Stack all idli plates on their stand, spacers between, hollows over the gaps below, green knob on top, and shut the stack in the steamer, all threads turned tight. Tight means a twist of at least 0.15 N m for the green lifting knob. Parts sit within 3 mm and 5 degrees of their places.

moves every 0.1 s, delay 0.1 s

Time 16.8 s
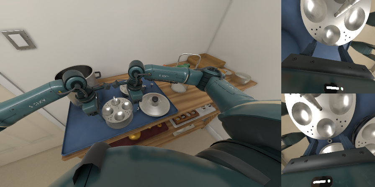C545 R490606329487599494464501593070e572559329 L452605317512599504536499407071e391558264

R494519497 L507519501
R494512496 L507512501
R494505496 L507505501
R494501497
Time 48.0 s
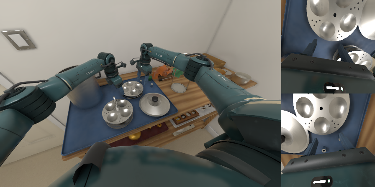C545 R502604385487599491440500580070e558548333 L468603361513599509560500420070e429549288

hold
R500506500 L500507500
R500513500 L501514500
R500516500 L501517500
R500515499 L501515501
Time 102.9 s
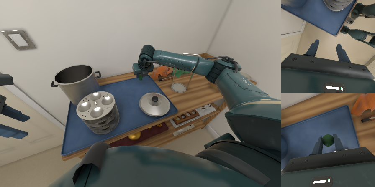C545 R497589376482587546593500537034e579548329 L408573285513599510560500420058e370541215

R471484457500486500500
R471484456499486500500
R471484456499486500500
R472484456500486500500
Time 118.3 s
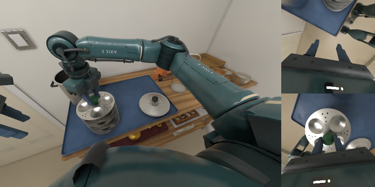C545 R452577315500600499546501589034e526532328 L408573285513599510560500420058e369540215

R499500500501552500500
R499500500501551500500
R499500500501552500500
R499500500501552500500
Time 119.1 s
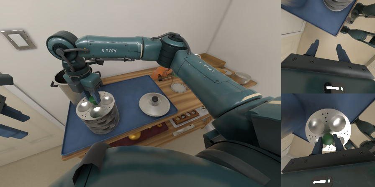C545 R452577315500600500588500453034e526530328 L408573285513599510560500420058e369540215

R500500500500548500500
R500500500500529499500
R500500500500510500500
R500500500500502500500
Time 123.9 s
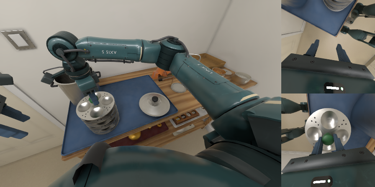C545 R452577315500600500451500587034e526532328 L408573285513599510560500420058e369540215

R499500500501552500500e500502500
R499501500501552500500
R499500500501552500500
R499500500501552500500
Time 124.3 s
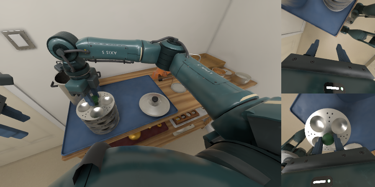C545 R452577315500600499527501596034e526533328 L408573285513599510560500420058e369540215

R499500500501552500500
R499500500501552500500
R499500500501551500500
R499500500501552500500
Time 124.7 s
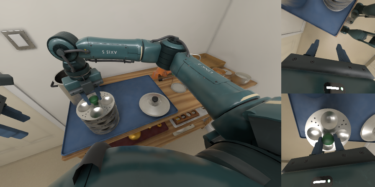C545 R452577314500600499587500549034e526532328 L408573285513599510560500420058e369540215

R499500500501552500500
R499500501500552500500
R499500501500551500500
R500500500500552500500
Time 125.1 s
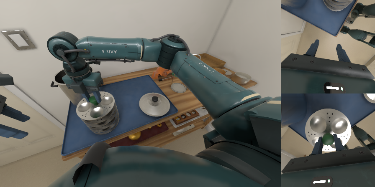C545 R452577315500600500598500482034e526531328 L408573285513599510560500420058e369540215

R500500500500552500500
R500500500500548500500
R500500500500530500500
hold
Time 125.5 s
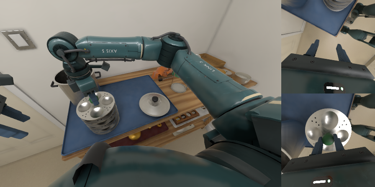C545 R452578315500600500560500420034e527530328 L408573285513599510560500420058e370540215

hold
hold
R500500500500478500511
R500500500500456499500
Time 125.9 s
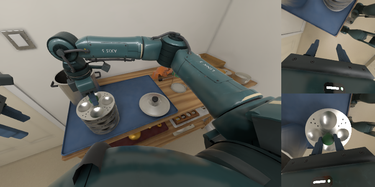C545 R452578315500600500562500422034e527530328 L408573285513599510560500420058e370540215

R500500500500449499500
R500500500500449500500
R500500500500448500500
R500501500500448500500
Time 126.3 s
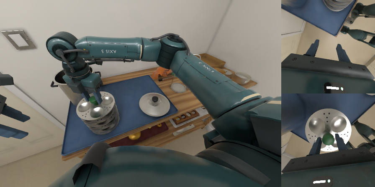C545 R452577315500600500599500487045e526531328 L408573285513599510560500420058e370540215

R500501500500449500500
R500500500500448500500
R500500501500448500500
R500500500500448500500
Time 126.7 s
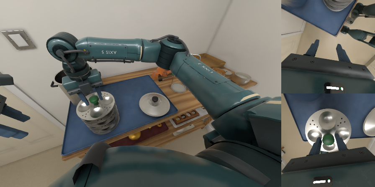C545 R452578315500600500572500569045e526532328 L408573285513599510560500420058e370540215

R500500500500449500500
R500500500500448500500
R500500500500448500500
R500500500500448500500
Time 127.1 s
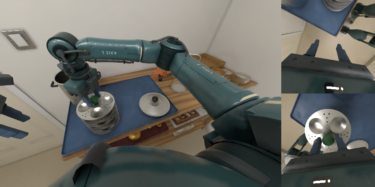C545 R452578315500600500502500600045e526533328 L408573285513599510560500420058e370540215

R500500500500449500500
R500500500500448499500
R500500500500448499500
R500500500500449500500
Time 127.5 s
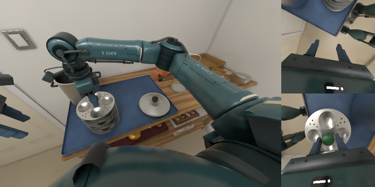C545 R452578315500600500431500572045e526533328 L408573285513599510560500420058e370540215

R500500500500448500500
R500500500500448500500
R500500500500449500500
R500500500500449500500
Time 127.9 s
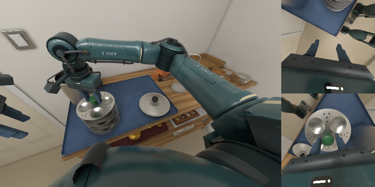C545 R452578315500600500401500511045e526534328 L408573285513599510560500420058e370540215

R500500500500448499500
R500500500500448499500
R500500500500448500500
R500500500500448500500
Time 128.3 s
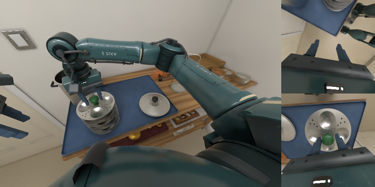C545 R452578315500600500429500430045e526534328 L408573285513599510560500420058e370540215

R500500500500449500500
R500500500500456499460
R500501500500492499460
R500501500500531500460
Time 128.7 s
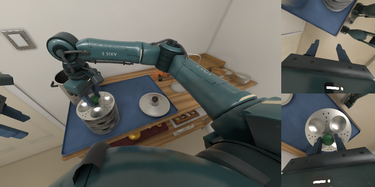C545 R452578315500600500471500404035e525535328 L408573285513599510560500420058e370540215

R500501500500549501500
R500502500500552501500
R500502500500552500500
R500503499500552500500
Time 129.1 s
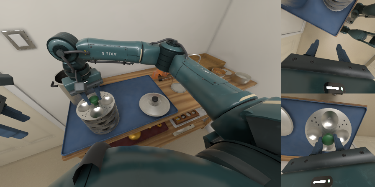C545 R452578315500600500413500451034e525534328 L408573285513599510560500420058e369540215

R500503499500551501500
R500503499500552501500
R500503499500552501500
R499503499500552501500
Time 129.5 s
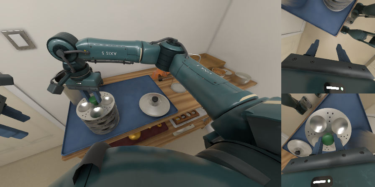C545 R452578315501600500404501527034e526534328 L408573285513599510560500420058e370540215

R499503500500552501500
R499503500501552501500e499503500
R499503500501552501500
R499503500501552501500
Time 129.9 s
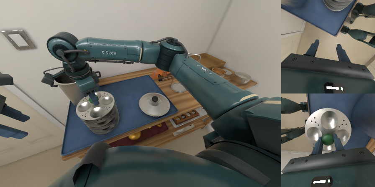C545 R452577315500600499451501587034e526533328 L408573285513599510560500420058e369540215

R499503500501552500500
R499503500501552500500
R499503500501552500500
R499503500501549500500
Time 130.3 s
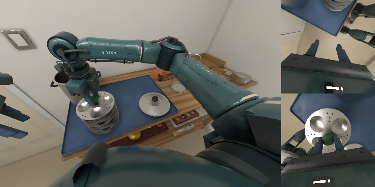C545 R452577315500600499518501598034e526533328 L408573285513599510560500420058e369540215

R499503500501537500500
R499503500501525500500
R499503500501519500500
R500500500500497500500
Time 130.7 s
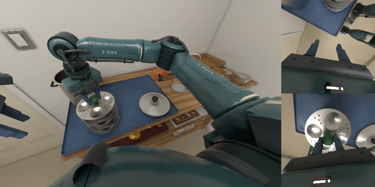C545 R452577315500600499565501576034e526532328 L408573285513599510560500420058e369540215

R500500500500490500500
hold
hold
hold
R499501500500510500500
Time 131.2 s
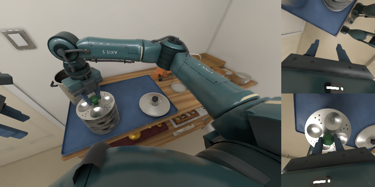C545 R452577315500600499559501581034e526532328 L408573285513599510560500420058e370540215

R499502500500522500500
R500502500500527500500
R500503500500525500500
R500503500500516500500
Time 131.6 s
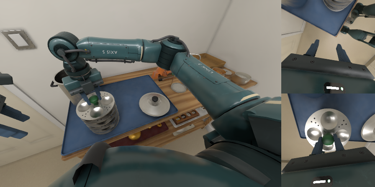C545 R452578315499600499580501560034e526532328 L408573285513599510560500420058e370540215

R500503500500507500500
hold
hold
R500500500500500500500
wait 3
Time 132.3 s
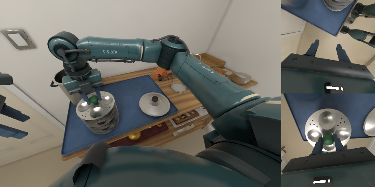C545 R452577314499600499585501553034e527532328 L408573285513599510560500420058e370540215

R500500500500500500524 L503494503501497500500
R500499500 L507488506502493499500
R500491501501501501500 L514487510504488498500
R501482502503501502513 L519490514505485498500
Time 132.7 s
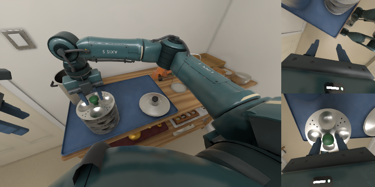C545 R452576315499600500585501552056e527531328 L411569288513598514568502427058e370539218

R508477504505499503500 L523494517505484499500
R518477508507498505500 L524497518505483498500
R532487515508499506500 L525498518506483498500
R543499519509499506500 L525498518506483498500
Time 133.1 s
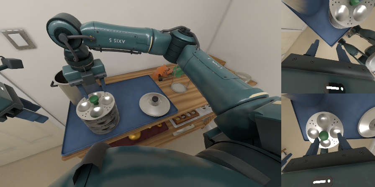C545 R458568317493599508584502554060e532527330 L420567295511597523583504444058e370539225

R547505521509498506500 L525498518506482498500
R548506521509498506500 L524499518506482498500
R547506520509498505500 L523499518505483498500
R547506520509498505500 L523498518505483498500e511495530
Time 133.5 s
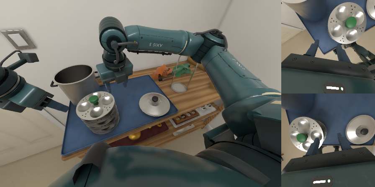C545 R479569327483596522583502556060e557529333 L431566303506594534595506468058e373538236

R548507520509498506500 L524498518506483498500e512493529
R548509520509498506500 L524497518506483498500
R545515520509498505500 L523497517506482498500
R543521519509498505500 L523498518506482498500
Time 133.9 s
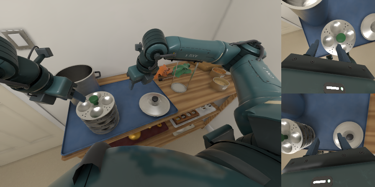C545 R501574337472589535580502560060e591536324 L443565312497590543600504498058e381535253

R539529517509499506500 L522500517505484498500
R535534515509499506500 L520501515505485498500
R529538512507498504500 L514505510504488498500
R522538510506498503500 L508508506503492499500
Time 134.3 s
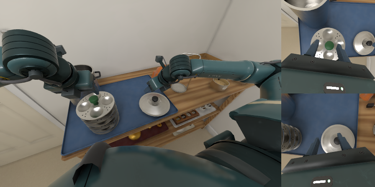C545 R516589343463581545579501562060e611543308 L451566318489587548598501520058e389534264

R515531507505499503500 L503506503502496499500
R510521504503500502500
R505511502
hold
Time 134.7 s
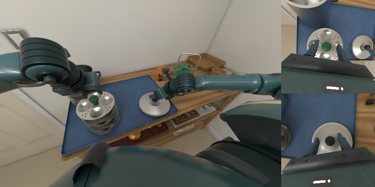C545 R521598345460578548578501563060e616545302 L452567319488586549597500524058e390535266

R500500500500500500500
hold
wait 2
L500506500
L499513500
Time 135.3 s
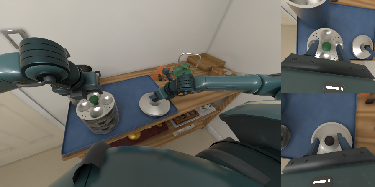C545 R521599345460578548578501563060e616545302 L452567319488586549597500524058e390536266

L499516499
L499516499
L500513499
L500510500
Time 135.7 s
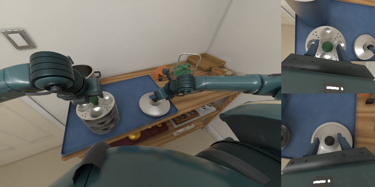C545 R521598345460578548578501563060e616545302 L452574319488586549597500524058e389540265

hold
hold
hold
L500500500499500500460
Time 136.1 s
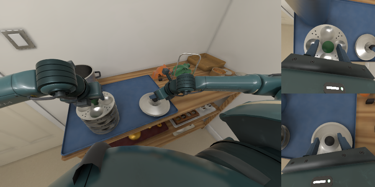C545 R521598345460578548578501563060e616545302 L452576319488586549597500524058e389540265

L500500500499500500460
L500500500500500500460
L500500500500500500460
L500500500500500500465
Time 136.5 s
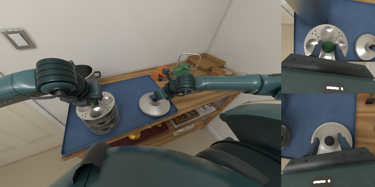C545 R521598345460578548578501563060e616545302 L452576319488587549597500524035e389540265

hold
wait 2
L500492500
L499482501
L498467503
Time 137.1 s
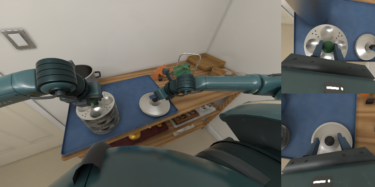C545 R521599345460578548578501563060e616545302 L452575318488587548597500524034e389539265

L498454503
L497447504e503470500
L496446505e503465497
L495445505e503460493
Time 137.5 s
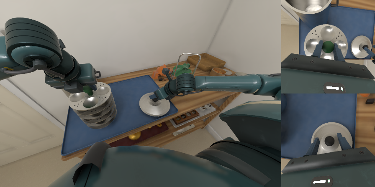C545 R521599345460578548578501563060e616545302 L450556320488587547597500523034e391527265

L495446505502500501500e505463493
L495445505e507462491
L494447507e508466492
L487453515e507477495
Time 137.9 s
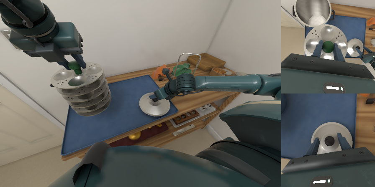C545 R521598345460578548578501563060e616545302 L448533322488587548597501523034e394511262

L479463524e505488498
L474479528e502497500
L474492528e500502501
L479497521e500503502
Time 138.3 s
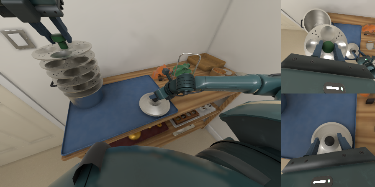C545 R521599345460578548578501563060e616545302 L438521333488587548597500523034e395509262

L487498514e500502501
L495498506e500501501
L499497501
hold
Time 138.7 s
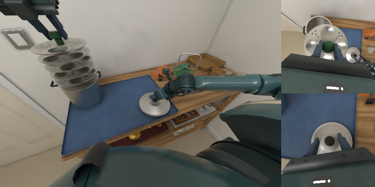C545 R521599345460578548578501563060e616545302 L433522339488586549597500523034e395510263

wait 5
L501496498
hold
L501496498
L501496498
hold
